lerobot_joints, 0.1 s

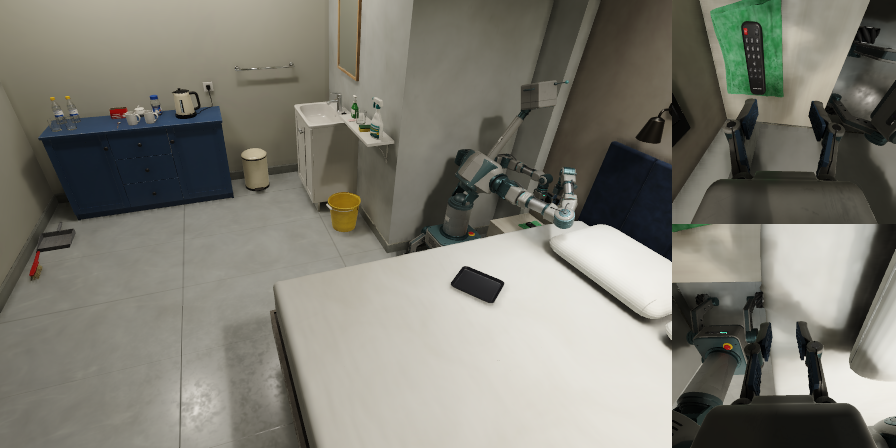R joints 104 76 -46 131 105 -115 54, 419 -347 737, -1 -3 -100, 3 -100 3, 32. L joints 111 2 -88 81 79 -90 -6, 561 -97 552, 1 0 -100, -100 -7 -1, 66. Torso joints 21. Base. Camera -1458 -1817 1956, 26 78 -57, 95 -31 0
{"right_j1.pos": 104.1, "right_j2.pos": 76.4, "right_j3.pos": -46.0, "right_j4.pos": 131.1, "right_j5.pos": 104.5, "right_j6.pos": -114.7, "right_j7.pos": 54.4, "right_grip.pos": 33, "left_j1.pos": 111.4, "left_j2.pos": 1.5, "left_j3.pos": -88.0, "left_j4.pos": 81.2, "left_j5.pos": 78.6, "left_j6.pos": -89.9, "left_j7.pos": -6.3, "left_grip.pos": 69, "t1.pos": 21.2, "forward.pos": 0.0, "left.pos": 0.0, "turn_left.pos": 0.0}

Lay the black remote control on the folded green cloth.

{"right_j1.pos": 104.1, "right_j2.pos": 76.4, "right_j3.pos": -46.0, "right_j4.pos": 131.0, "right_j5.pos": 104.5, "right_j6.pos": -114.7, "right_j7.pos": 54.3, "right_grip.pos": 33, "left_j1.pos": 112.0, "left_j2.pos": 1.6, "left_j3.pos": -87.2, "left_j4.pos": 82.3, "left_j5.pos": 79.6, "left_j6.pos": -91.2, "left_j7.pos": -5.4, "left_grip.pos": 69, "t1.pos": 21.2, "forward.pos": -0.1, "left.pos": 0.0, "turn_left.pos": 0.0}
